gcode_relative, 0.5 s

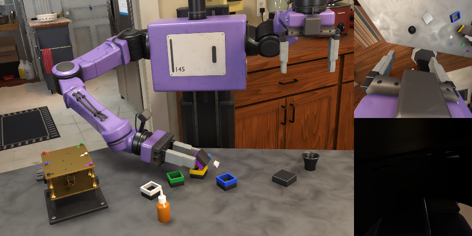R 575 46 47, 20 96 -19, -98 20 0, 33. L 491 313 246, 0 0 -100, 0 -100 0, 94. Camera 1359 188 459, -91 -20 -36, -19 98 -8

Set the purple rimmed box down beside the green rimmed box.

T1 G91 G1 X2.7 Y7.0 Z28.0 A-23.5 B4.5 C7.1 S23.9
T2 G91 G1 X0.0 Y0.1 Z0.0
